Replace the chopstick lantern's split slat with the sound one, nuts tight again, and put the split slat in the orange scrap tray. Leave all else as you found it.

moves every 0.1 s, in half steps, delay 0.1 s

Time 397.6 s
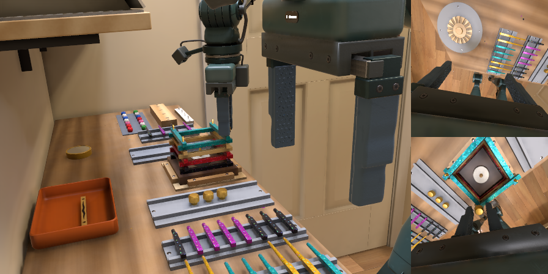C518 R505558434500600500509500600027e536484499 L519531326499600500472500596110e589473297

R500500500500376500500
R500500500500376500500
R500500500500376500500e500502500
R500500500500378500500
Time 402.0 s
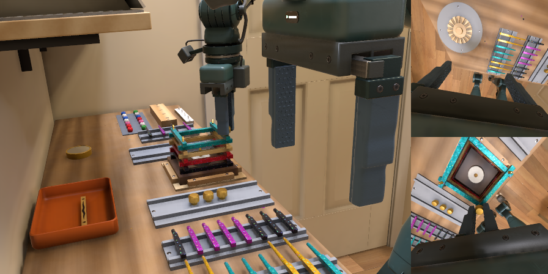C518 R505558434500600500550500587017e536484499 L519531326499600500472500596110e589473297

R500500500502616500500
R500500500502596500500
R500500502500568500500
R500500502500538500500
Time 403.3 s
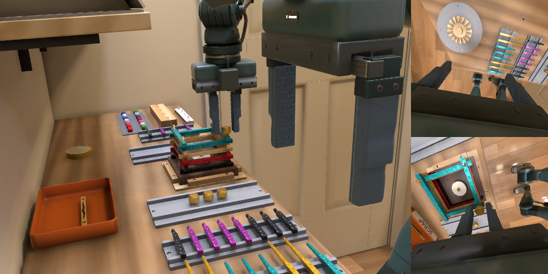C518 R505558434500600500598500520027e536482498 L519531326499600500472500596110e589473297

R497460482500480500500
R493464454500446500500e486482462
R490476431500418500500e475490438
R488490419500406500500e474498428
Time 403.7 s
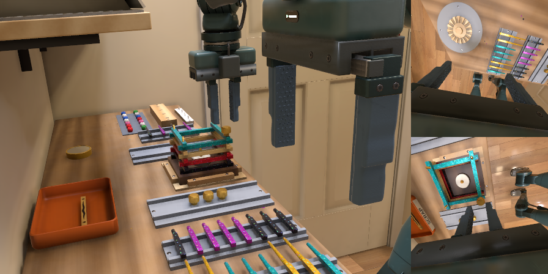C518 R504551429500600500593500537027e535480495 L519531326499600500472500596110e589473297

R488502417500402500500
R488512417500402500500
R491532434500402500500
R497560462498402500500
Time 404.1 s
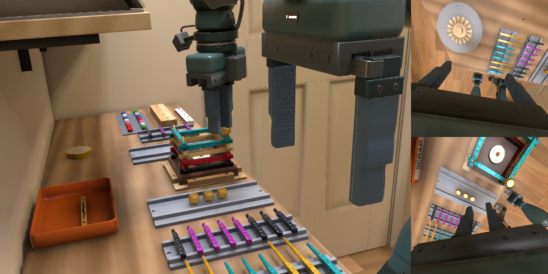C518 R502551412500600500547499588027e530481479 L519531326499600500472500596110e589473297

R497574486498408500500
R500576498498418500500
R500562500498442500500
R500546500500470500500
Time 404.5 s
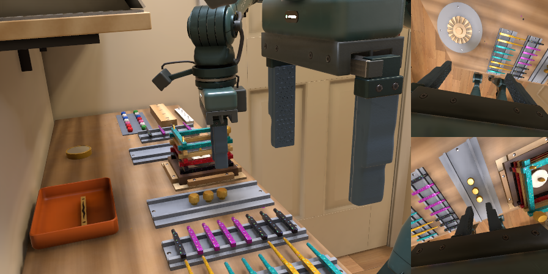C518 R501564407500600500484500599027e528490473 L519531326499600500472500596110e589473297

R500526500
R500512500
hold
hold
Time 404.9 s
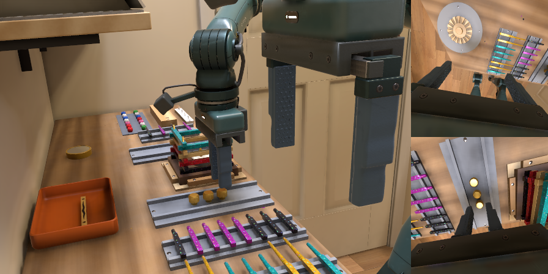C518 R501571407500600500470500596027e528494472 L519531326499600500472500596110e589473297

hold
R500512502
R500526502
R500530502
R500526500
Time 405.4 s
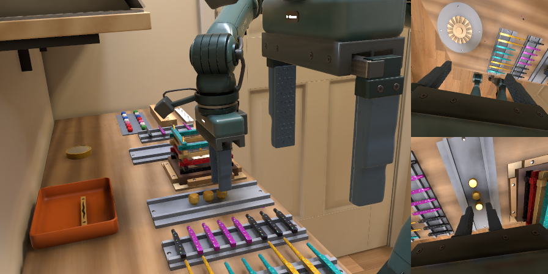C518 R501574407500600500471500596027e528495472 L519531326499600500472500596110e589473297

R500514500
R500504500498500500484
hold
hold
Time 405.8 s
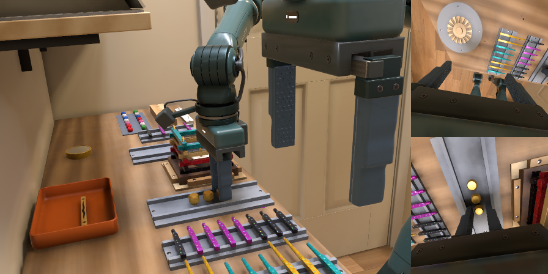C518 R501577407500600500471500596021e528497472 L519531326499600500472500596110e589473297

hold
R502496500
R500478500500500500492e500480500 Le498500500
R500454500500492500500
R500436500500456502500
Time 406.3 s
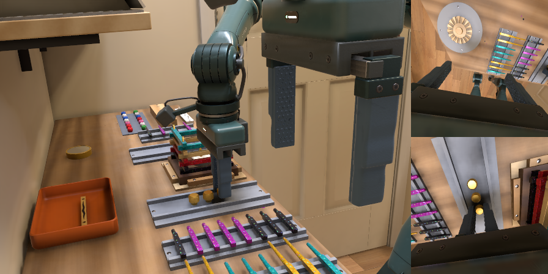C518 R501576407500600500471501596017e528495472 L519531326499600500472500596110e589473297

R500428502502416500500
R500426500502394500500
R496428503500390500500
R489436518500388500500
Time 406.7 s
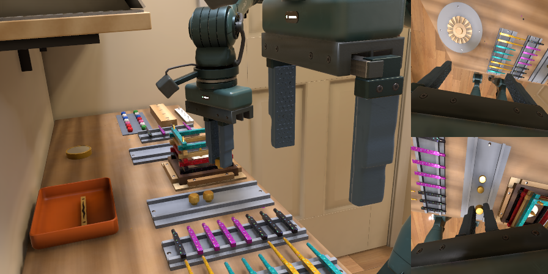C518 R501561407500600500428500570017e528488474 L519531326499600500472500596110e589473297

R481448536500388498500
R473470550500390498500
R467488560500388500500e510496541
R466498564500390500500
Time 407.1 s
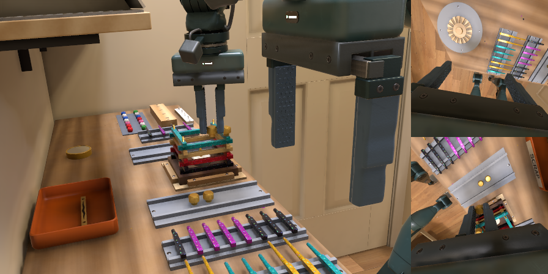C518 R497550414500600500400500496017e530486481 L519531326499600500472500596110e589473297

R464500564500390500500
R464502566502388500500
R464500564502388500500
R464498564500390500500
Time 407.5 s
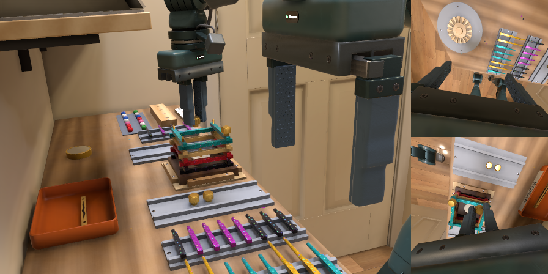C518 R490550428500600500434500425017e532487489 L519531326499600500472500596110e589473297

R466500564500390500500
R466504564500388500500
R467508560500396500500e508504519
R476516543500428500500
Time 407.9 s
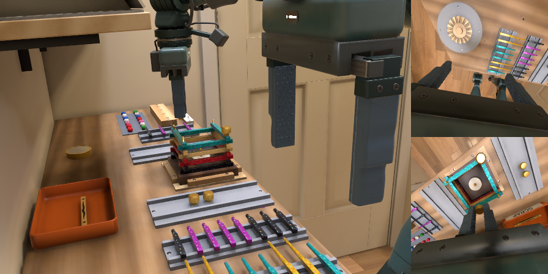C518 R483550441500600500507500400017e534489495 L519531326499600500472500596110e589473297

R485522525500464502500
R494516509
R498506502500496500500
hold
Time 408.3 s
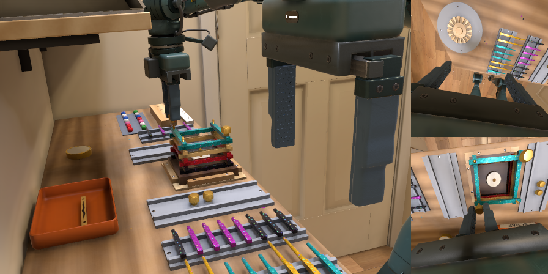C518 R479554448500600500540500409017e535491497 L519531326499600500472500596110e589473297

hold
R500500500
R500500500500502500500
R500502502500504500500
R500506502
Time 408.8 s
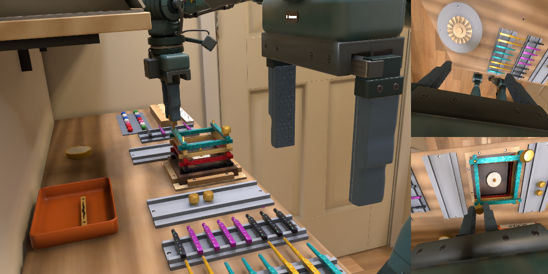C518 R479554448500600500540500408017e535491497 L519531326499600500472500596110e589473297

R500508500
R500510500
R500510500
R500510500
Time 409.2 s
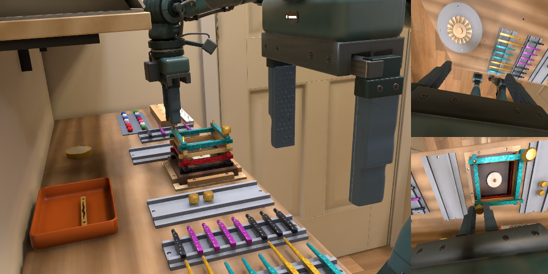C518 R479556448500600500539500408017e535491497 L519531326499600500472500596110e589473297

R500508500
hold
hold
R500502500500550500500
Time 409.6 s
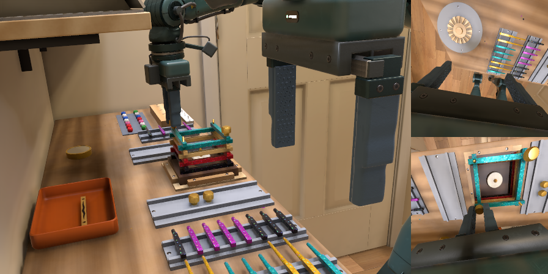C518 R479557448500600500539500408017e535492497 L519531326499600500472500596110e589473297

R500502500500600500500
R500502500500622500500
R500502500500624500500e500496500
R500502500500624500500
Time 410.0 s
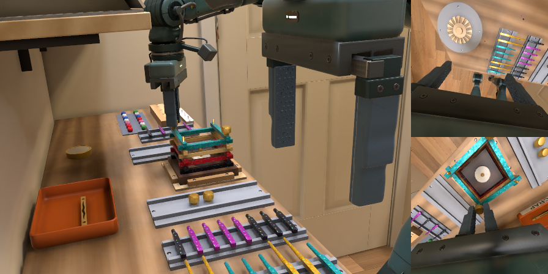C518 R479557448500600500472500404017e535492497 L519531326499600500472500596110e589473297

R500502500500624500500
R500502500500622500500
R500502500500624500500e500490498
R500502500500624500500
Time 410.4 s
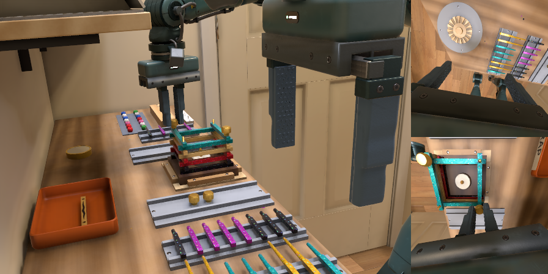C518 R479557448500600500408500461017e535492497 L519531326499600500472500596110e589473297

R500502500502624500500
R500502500500626500500
R500502500500626500500
R500502500500624500500
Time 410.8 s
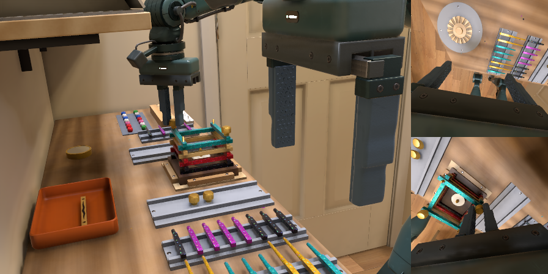C518 R479557448500600500413500549017e535490497 L519531326499600500472500596110e589473297

R500502500500622500500
R500502500500622500500e499488496
R500502500500624500500
R500502500500624500500
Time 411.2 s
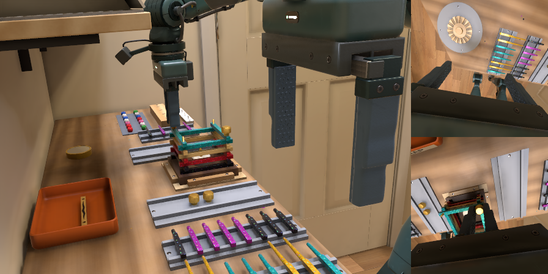C518 R479557448500600500483500599017e535489496 L519531326499600500472500596110e589473297

R500502500500624500500
R500502500500624500500
R500502500500626500500
R500502500500624500500
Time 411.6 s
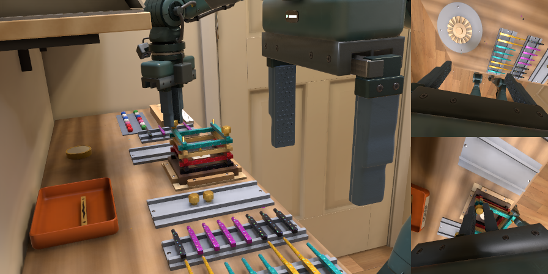C518 R479557448500600500567500574017e535488496 L519531326499600500472500596110e589473297

R500502500500624500500
R500502500500624500500e499488496
R500502500500606500510
R500502500500524500500
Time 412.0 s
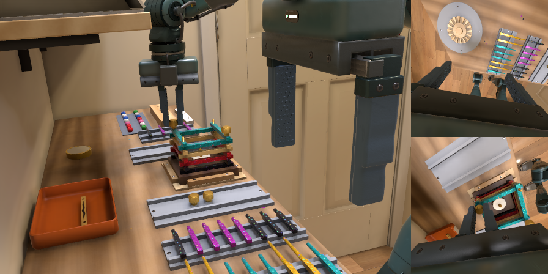C518 R479557448500600500600500494017e535487496 L519531326499600500472500596110e589473297

R500500500500434500500
R500498500500386500500
R500498500500378500500
R500500500500378500500
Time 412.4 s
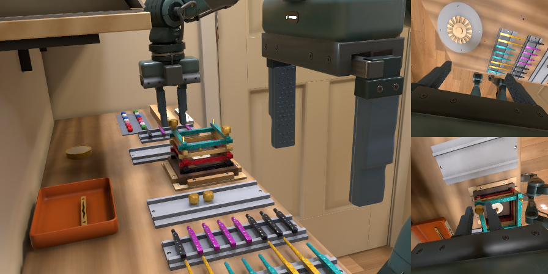C518 R479557448500600500592500539027e535487496 L519531326499600500472500596110e589473297

R498500500500378500500
R500500500500378500500e500500500
R500500500500376500500
R500500500500378500500
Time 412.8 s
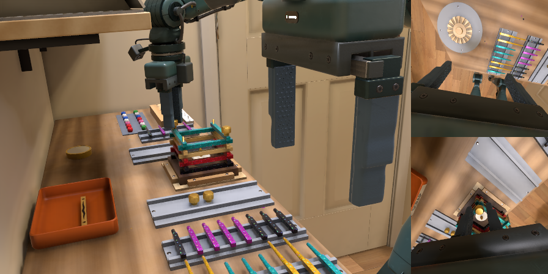C518 R479557448500600500528500596027e535489496 L519531326499600500472500596110e589473297

R500500500500378500500
R500500500500378500500
R500500500500378500500
R500500500500378500500e500500500
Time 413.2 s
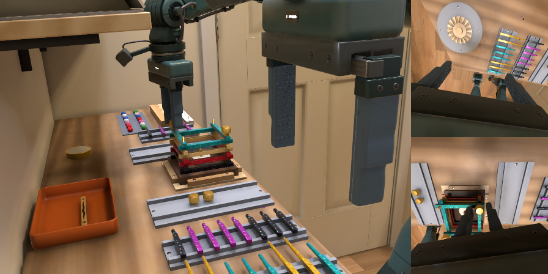C518 R479557448500600500442500582027e535490496 L519531326499600500472500596110e589473297

R500500500500376500500
R500498498500378500500
R500500500500378500500
R500500500500376498500
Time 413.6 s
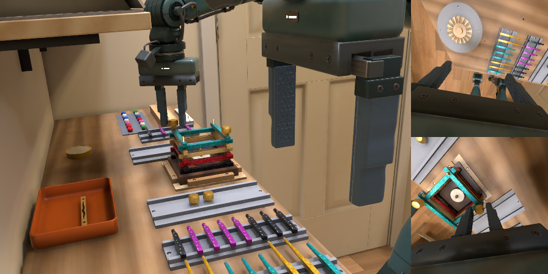C518 R479557448500600500400500507027e535490497 L519531326499600500472500596110e589473297

R500500502500376498500e500502500
R500500500500378500500
R500500500500378500500
R500502500500374500500
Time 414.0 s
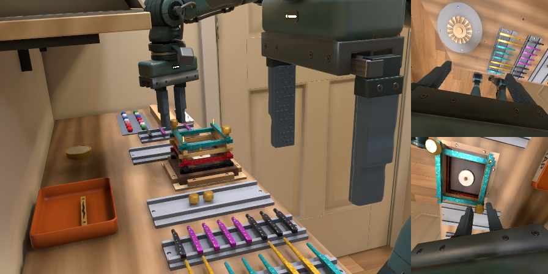C518 R479557448500600500432500426027e535491497 L519531326499600500472500596110e589473297

R500500500500376500500e500500500
R500500500500376500500
R500498498500386500484
R500500500500422500500
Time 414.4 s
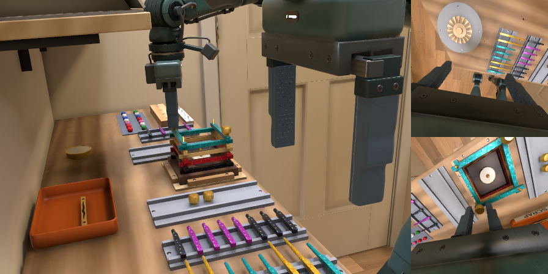C518 R479557448500600500515500401027e535492497 L519531326499600500472500596110e589473297

R500500500500464500500
R500502500500490500500
hold
R500502502500500500493
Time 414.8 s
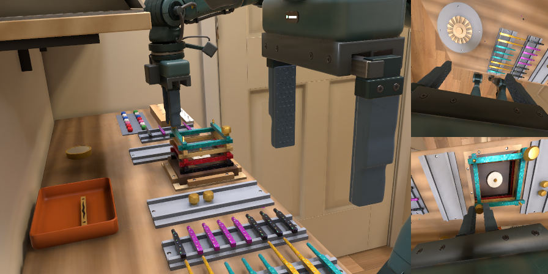C518 R479557448500600500540500408017e535492497 L519531326499600500472500596110e589473297

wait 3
R500502500500550500500
R500502500500600500500e500492498
R500502500500622500500
R500502500500624500500
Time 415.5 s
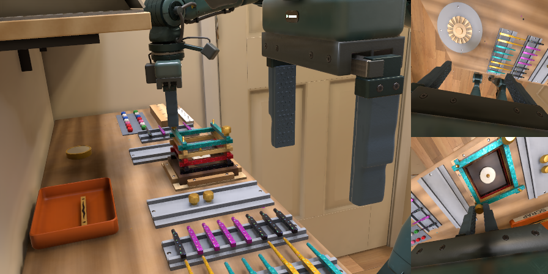C518 R479557448500600500495500400017e535492497 L519531326499600500472500596110e589473297

R500502500500626500500
R500502500500624500500
R500502500500624500500
R500502500500622500500e500494498
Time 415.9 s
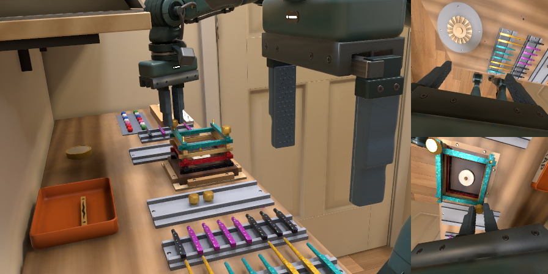C518 R479557448500600500418500442017e535491497 L519531326499600500472500596110e589473297

R500502500500624500500
R500500500500624500500
R500502500500624500500
R500502500500624500500e500492498
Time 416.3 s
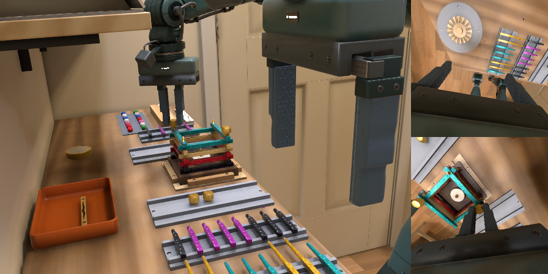C518 R479557448500600500404500528017e535491497 L519531326499600500472500596110e589473297

R500500500500624500500
R500500500500624500500
R500502500500624500500
R500502500500626500500
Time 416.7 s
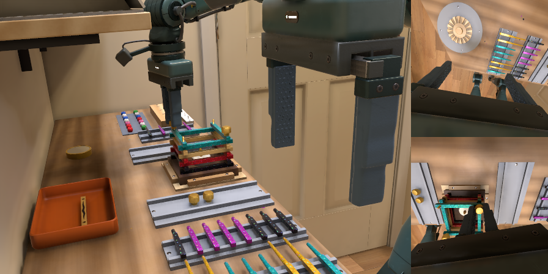C518 R479557448500600500462500592017e535489496 L519531326499600500472500596110e589473297

R500500500500624500500e500492498
R500500500500624500500
R500500500500624500500
R500500500500622500500
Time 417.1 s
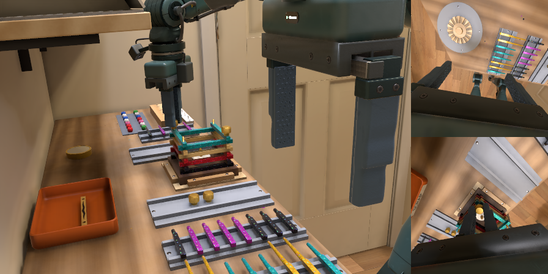C518 R479557448500600500549500587017e535488496 L519531326499600500472500596110e589473297

R500500500500622500500
R500500500500624500500e499488496
R500500502502626500500
R500500502502608500510
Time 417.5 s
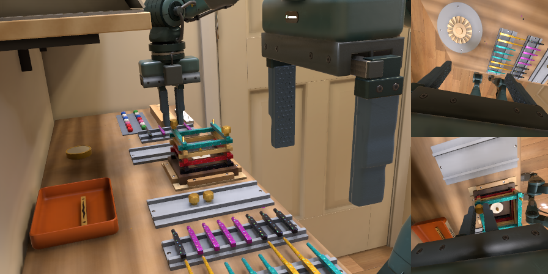C518 R479557448500600500599500516017e535487496 L519531326499600500472500596110e589473297

R500500502500524500500
R500500500500436500500
R500500500500388500500
R500502500500376500500
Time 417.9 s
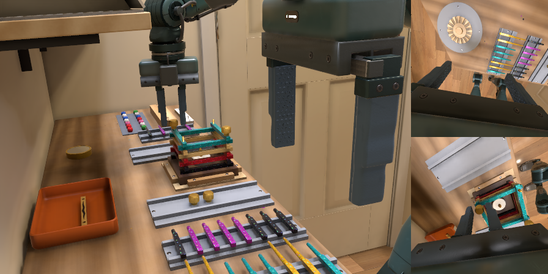C518 R479557448500600500599500516027e535487496 L519531326499600500472500596110e589473297

R500502500500374500500
R500500500500378500500e500500500
R500498498500376500500
R500500498500376500500
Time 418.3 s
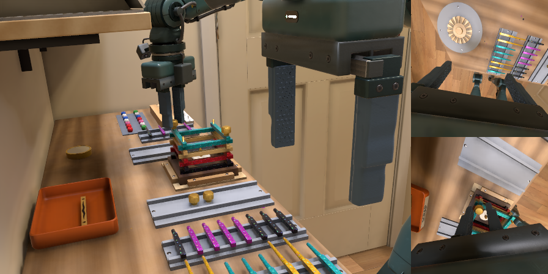C518 R479557448500600500549500587027e535488496 L519531326499600500472500596110e589473297

R500500500500376500500
R500500502500378500500
R500500500500378500500
R500502500500376500500e497500496
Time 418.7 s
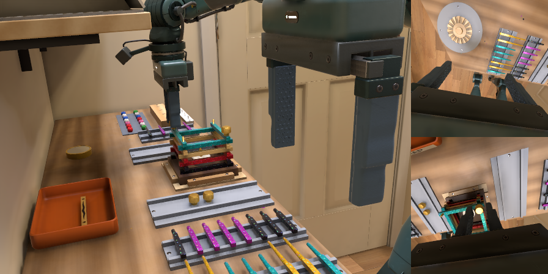C518 R479557448500600500462500593027e535490497 L519531326499600500472500596110e589473297

R500500500500378500500
R500498498500378500500
R500500500500376500500
R500502500500376500500
